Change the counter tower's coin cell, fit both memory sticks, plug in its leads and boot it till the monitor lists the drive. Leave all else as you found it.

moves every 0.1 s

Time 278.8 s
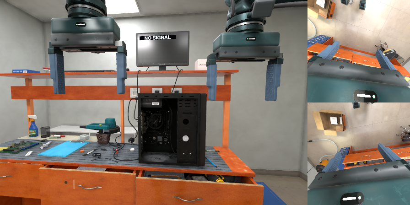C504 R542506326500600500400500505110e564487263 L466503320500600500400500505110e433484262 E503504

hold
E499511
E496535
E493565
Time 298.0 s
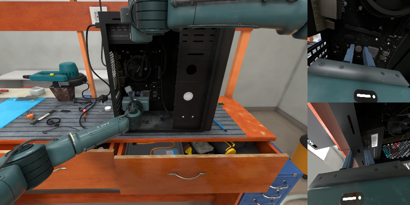C528 R480497374470500595500600500030e566500292 L478576411499499600600500501027e424573304 E500529

L499499498
hold
hold
hold
L500500499500500500497
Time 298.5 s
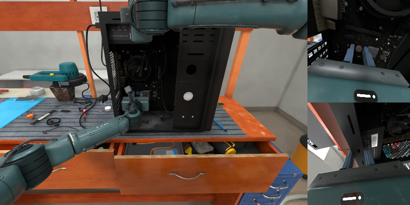C528 R480497374470500595500600500030e566500292 L478576411499499600600500501026e424573304 E500529

hold
L500499499500500500497
hold
L500499499500500500497
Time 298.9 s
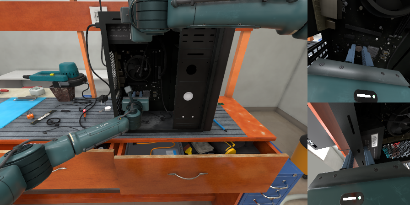C528 R480497374470500595500600500030e566500292 L478576411499499600600500501019e424573304 E500529

hold
L500499500500500500497
hold
L500499500500500500497
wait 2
L500499498
R500498499 L500499496
R500498500 L500499494
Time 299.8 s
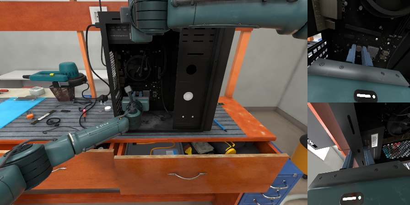C528 R480497374470500595500600500030e566500292 L478576411499500600600500501018e424573303 E500529

L500499493
R500499501 L500500495
L500500494
L500500490
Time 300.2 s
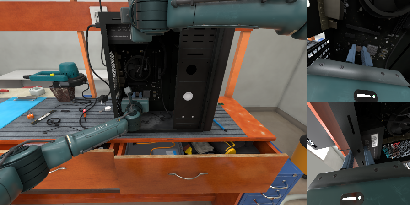C528 R480497375470500595500600500030e566500292 L478576408499499600600500501018e422573303 E500529

R500499500 L500500486
L500500484
R500499499 L500499485
L500499491
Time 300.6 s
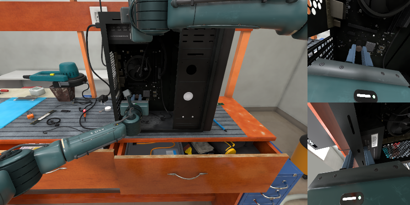C528 R480497374470500595500600500030e566500292 L478576402499499600600500501018e418575301 E500529

hold
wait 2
L501499499
R500499500500500500530
Re499497498
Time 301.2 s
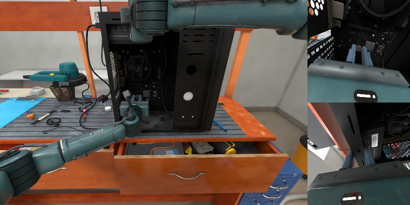C528 R480496375470500595500600500035e566500292 L478576401499499600600500501018e418575301 E500529

L500500500
hold
hold
hold
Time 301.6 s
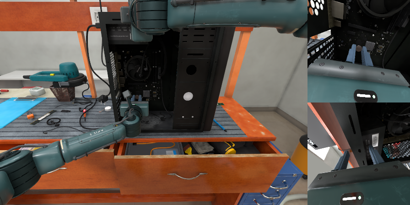C528 R480497375470500595500600500060e565499292 L478576401499499600600500501018e418575301 E500529

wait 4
R500501500
hold
hold
hold
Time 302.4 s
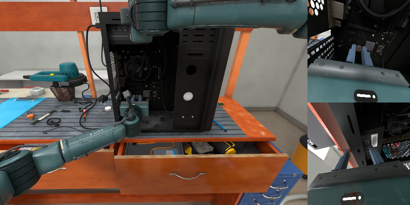C528 R480497375470500595500600500060e565499292 L478576401499499600600500501018e418575301 E500529

R502500492 L500500488
R504499481 L500499475e486501495
R508498466 L500499461
R513501457 L499498451
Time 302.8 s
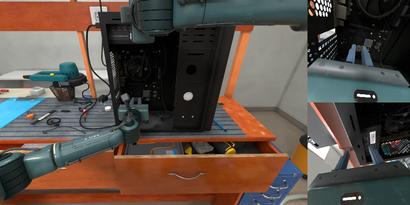C528 R482497367470500595500600500060e570498290 L478576391499499600600500501018e413576299 E500529

R521506456e529492483 L498499443500500499500
R529511461e534496482 L495499441499499498500
R536516467e539503483 L482501448494495494500
R540519472499500500493e541508483 L467505458489492489500
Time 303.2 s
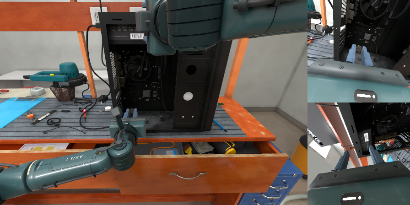C528 R494501349470500595500600500060e584496282 L474576367497503600600495503018e403580293 E500529

R545520480496501499500e543511480 L453508466486489484500
R550519488493503498493e543514477 L444510470483486480500
R553518495491504498500e541517474 L444510473482485480500
R554518499490505498493e539519473 L446510475482486481500
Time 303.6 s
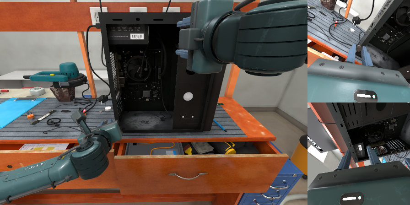C528 R515510343473509596502600491049e603502273 L452580354484530594593472525018e390580283 E500529

R554517500490505497500e536521472 L445511474482486480500
R551517500490505497500e531522474 L443511471481485479500
R539513499492503498500e522518479 L442511470481485479500
R526508500495502499500 L443510470481485479500
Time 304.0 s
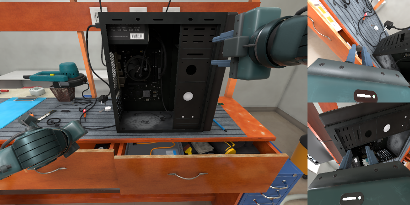C528 R536517343480523595505597478042e616512261 L427584342479560577574457553018e374573266 E500529

R512503500 L445510470481486480500
R504501500499501500500 L448509470482485480500
R500500500 L454506469486483481500
L461503468491480484500
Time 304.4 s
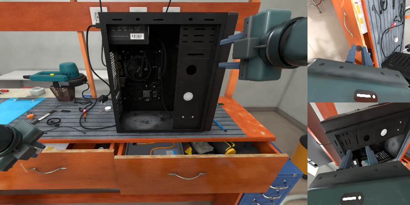C528 R539518343481525595505597476042e618513260 L405588328486582555545456578018e362553243 E500529

L466501466495476487500
L468500464498473489500e505447457
L469500463499471490500
L470499463499471490500
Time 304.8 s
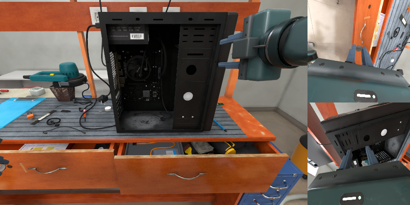C528 R539517343481525595505597476042e618513260 L390588313481587545503455589018e364530224 E500529

L471500464499472490500
L472500465499472490500
L472499464499472490500
L471499463499471490500
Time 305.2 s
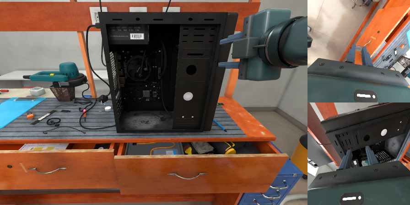C528 R539517343481525595505597476042e618513260 L378588297478591535459459581018e371518208 E500529

L471500463499471490500
L471500462499471490500
L471500462499471490500e517494476
L472499463499470490500e515496479
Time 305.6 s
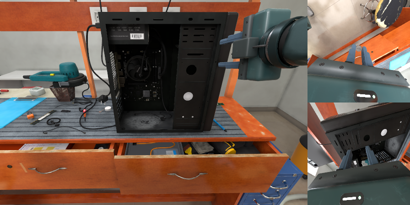C528 R539517343481525595505597476042e618513260 L365588281480595524422469554018e379513196 E500529

L473499465499472490500
L475500467499475491500
L481500474499480493500
L487499483499486496500
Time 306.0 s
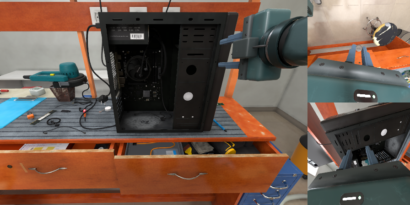C528 R539517343481525595505597476042e618513260 L355588267485597517404482521018e385511190 E500529

L493500491499492498500
hold
hold
hold
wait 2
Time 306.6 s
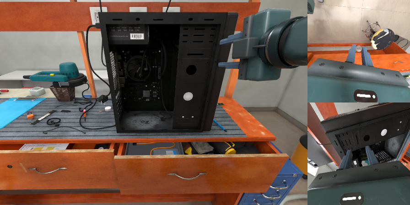C528 R539517343481525595505597476042e618513260 L353588265486598515402484514018e385511189 E500529

hold
L500501501
hold
hold
hold
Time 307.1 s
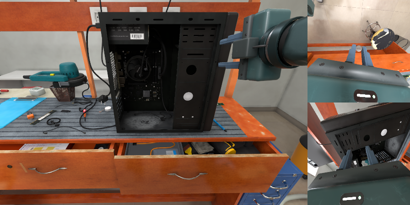C528 R539517343481525595505597476042e618513260 L353588265486598515402484515018e385511190 E500529

B500501499
B499503495
B498506489
B497509483
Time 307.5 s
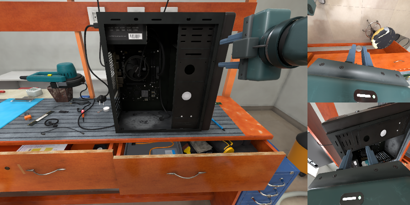C528 R539517343481525595505597476042e618513261 L353588265486598515402484515018e385511189 E500529

B496513478
B496516472
B495519467
B494521462
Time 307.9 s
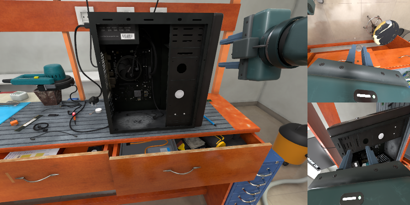C528 R539517343481525595505597476042e618513262 L353588265486598515402484515018e386511188 E500529

B494524457
B493527453
B493529449
B492531445
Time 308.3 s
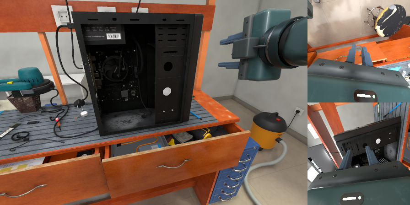C528 R539517343481525595505597476042e619513263 L353588265486598515402484515018e387511188 E500529

B492533442
B492535439
B492536437
B491537434
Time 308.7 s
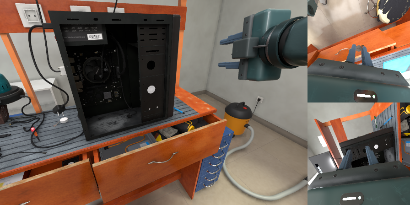C528 R539517343481525595505597476042e619513263 L353588265486598515402484515018e388511187 E500529

B491539431
B491540430
B491540430
B490539431
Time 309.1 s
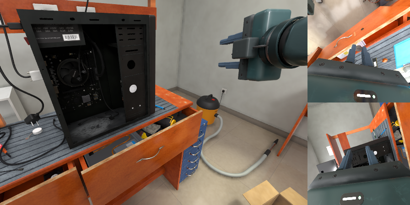C528 R539517343481525595505597476042e619513264 L353588265486598515402484515018e388511187 E500529

B491539431
B491539431
B491538433
L500500500 B491537435
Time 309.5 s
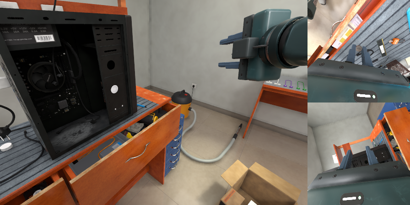C528 R539517343481525595505597476042e619513263 L353588265486598515402484515018e388511187 E500529

B491536436
B492535439
B492533443
B492531445
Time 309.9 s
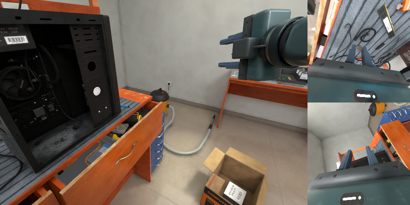C528 R539517343481525595505597476042e619513263 L353588265486598515402484515018e387511188 E500529

B493528449
B494527453
B494524458
B494521462
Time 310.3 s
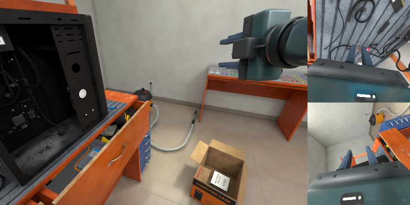C528 R539517343481525595505597476042e618513262 L353588265486598515402484515018e387511188 E500529

B495518467
B496516472
B496512478
B497509484
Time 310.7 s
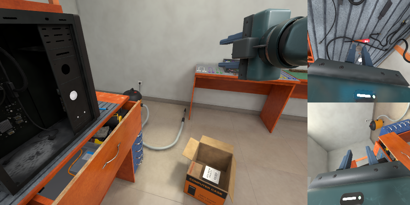C528 R539517343481525595505597476042e618513261 L353589265486598515402484515018e386511189 E500529

B498506489
hold
B501503497
B502508495
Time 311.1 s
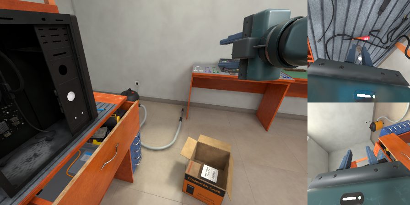C528 R539517343481525595504597476042e618513260 L353588265486598515402484515018e385511189 E500529

B504515489
B506521484
B508527480
B509531478
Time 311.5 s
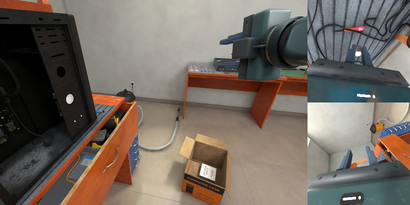C528 R539517343481525595504597476042e619513260 L353588265486598515402484515018e387511188 E500529

B510533476
B511533475
B510532476
B509530478
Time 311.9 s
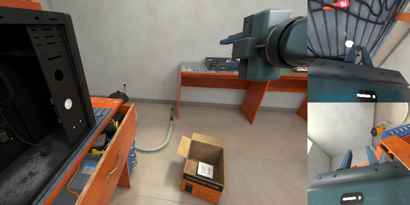C528 R539517343481525595505597476042e619513260 L353588265486598515402484515018e387511188 E500529

B508526481
B506520484
B504514489
B502507494
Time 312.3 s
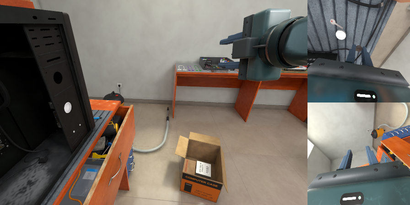C528 R539517343481525595505597476042e618513260 L353588265486598515402484515018e385511189 E500529

hold
hold
hold
hold
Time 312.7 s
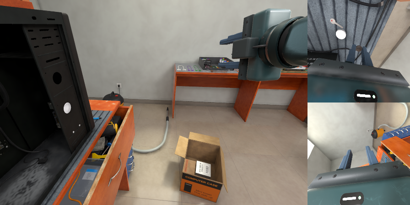C528 R539517343481525595505597476042e618513260 L353588265486598515402484515018e385511189 E500529

hold
L498499505503498499500
L497498512506496498500
L494498523511492497500
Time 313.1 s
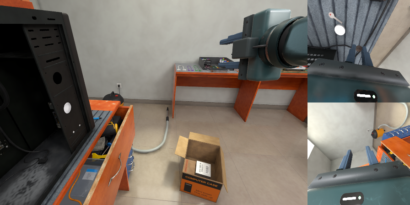C528 R539517343481525595505597476042e618513260 L352588269487597520402485509018e384512190 E500529

L491497532516489497500
L490496534517488496500
L490496533517488495500
L490496534517488496500
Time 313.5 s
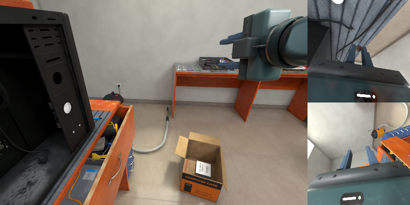C528 R539517343481525595505597476042e618513260 L348586284488590542401492487018e380518191 E500529

L490495533517488496500
L492496525513491497500
L495497515508494498500
L498499507504497499500
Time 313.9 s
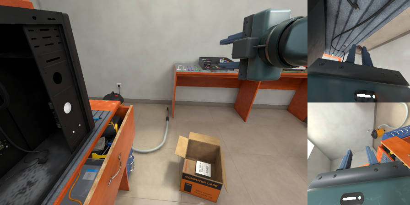C528 R539517343481525595505597476042e618513260 L345585293485582555403500475018e377521194 E500529

hold
hold
hold
L500503502497504501500
L500506504493508501500
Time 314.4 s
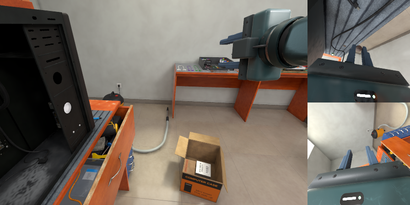C528 R539517343481525595505597476042e618513260 L345585294486583554403499477018e376521195 E500529

L499510506488511501500
L498513507484514501500
L498513507483515500500
L499512507484515500500
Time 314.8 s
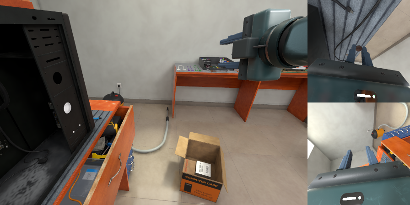C528 R539517343481525595505597476042e618513260 L344590296494593537400495497018e370524205 E500529

L499512507484515501500
L498512506484514501500
L498511506485514501500
L497511506485514501500
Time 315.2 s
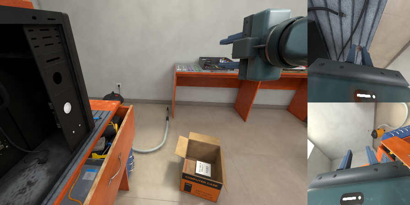C528 R539517343481525595505597476042e618513260 L344595299499599515402496520018e364530219 E500529

L498514505488511501500
L498517504491508501500
L499516502495505501500
L499513501
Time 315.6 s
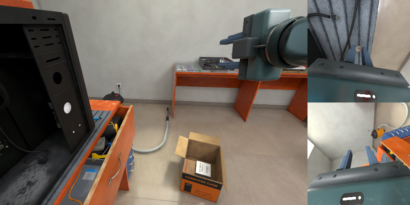C528 R539517343481525595505597476042e618513260 L343602301499600501406499533018e362537228 E500529

L500507500
hold
hold
hold
L500500500
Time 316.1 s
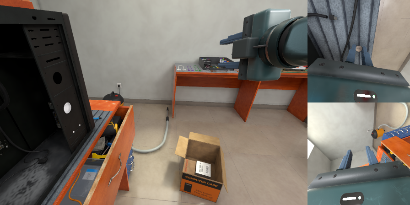C528 R539517343481525595505597476042e618513260 L343604301499600501406499534018e362538228 E500529

L500502500
L500503500
L500503500
L500503500
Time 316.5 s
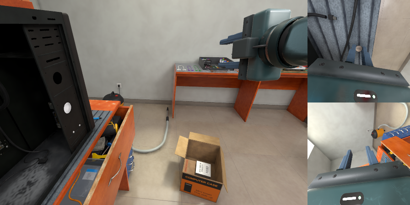C528 R539517343481525595505597476042e618513260 L343605301499600501406499534018e362538228 E500529

L500504500
L500504501
L500503501
L500503500
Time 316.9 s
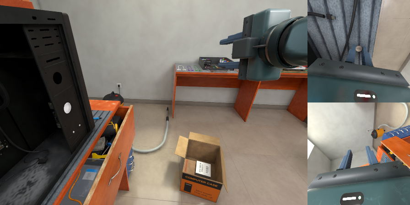C528 R539517343481525595505597476042e618513260 L343606301499600501406499534018e362538229 E500529

L500503499
L500503500
L500504500
L500500500
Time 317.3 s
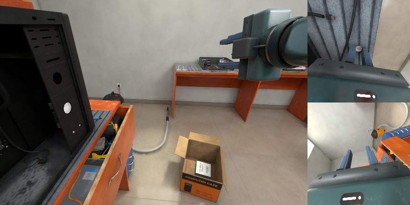C528 R539517343481525595504597476042e617513260 L343607301499600502406498533018e362538229 E500529

hold
hold
hold
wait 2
L500500500500500500512
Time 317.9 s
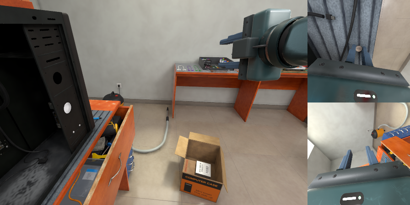C528 R539517343481525595505597476042e618513260 L343607301499600501406499534018e362538229 E500529

hold
hold
hold
L500498501500500500515
